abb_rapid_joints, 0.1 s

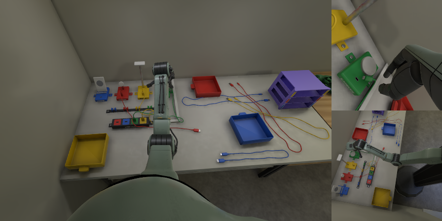R joints 17 39 77 -11 -72 -22, 787 -263 72, 0 -42 -91, 100 -6 3, 9, tips 19 36 149, 21 75 150, 8 53 90, -14 48 80. Torso joints 547. Base. Head -17 51. Camera 102 -22 720, 60 -18 -78, -29 -96 0
MoveAbsJ [16.8,38.9,77.1,-11.3,-72.0,-22.1], vmax, fine, tool0;
g_MoveTo 8.8;
Set_thumb [19.3,36.1,148.8];
Set_index [21.1,75.4,149.7];
Set_middle [8.2,52.6,89.7];
Set_ring [-13.6,48.1,79.6];
Set_torso [546.5];
Set_base [0.0,0.0,0.0];
Set_head [-17.1,51.5];

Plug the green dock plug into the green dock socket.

MoveAbsJ [15.8,39.2,74.7,-15.1,-71.0,-16.8], vmax, fine, tool0;
g_MoveTo 9.1;
Set_thumb [19.4,35.9,148.9];
Set_index [21.1,75.8,149.8];
Set_middle [8.1,52.5,90.0];
Set_ring [-13.6,48.1,80.0];
Set_base [0.1,0.0,0.0];
Set_head [-16.9,51.5];
